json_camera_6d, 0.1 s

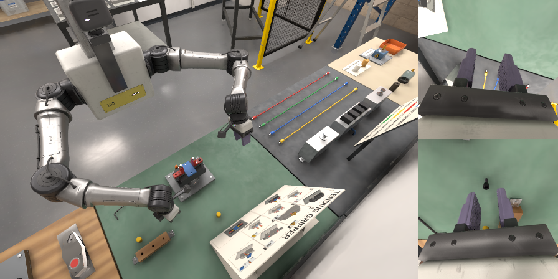R -160 297 792, 1 59 81, 78 50 -37, 28. L 141 -3 830, 23 74 63, -49 -47 73, 38. Base. Camera 868, 0 -59 -81
{"right": {"position": [-0.160, 0.297, 0.792], "rotation": [0.623, -0.637, 0.454, 0.782, 0.502, -0.370], "gripper": 0.028}, "left": {"position": [0.141, -0.003, 0.830], "rotation": [-0.838, 0.479, -0.261, -0.494, -0.465, 0.735], "gripper": 0.038}, "base": [0.000, 0.000, 0.000]}

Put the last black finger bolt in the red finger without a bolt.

{"right": {"position": [-0.160, 0.307, 0.808], "rotation": [0.623, -0.637, 0.454, 0.782, 0.502, -0.369], "gripper": 0.028}, "left": {"position": [0.141, -0.003, 0.830], "rotation": [-0.838, 0.479, -0.260, -0.494, -0.466, 0.734], "gripper": 0.038}, "base": [0.000, 0.000, 0.000]}
